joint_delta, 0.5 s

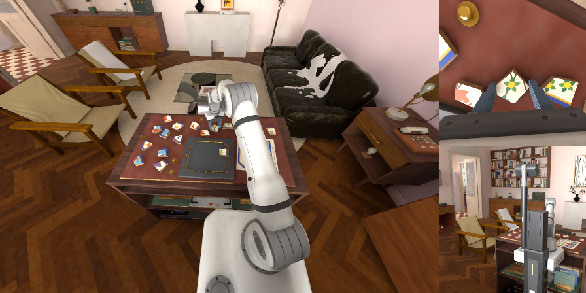R joints -19 57 70 0 54 -9, 700 220 853, 0 0 -100, 46 -89 0, 57. Torso joints 505. Base. Head 3 52. Camera 0 154 1530, 62 3 -78, 5 -100 0

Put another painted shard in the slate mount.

R497447533500520435496 B500500500
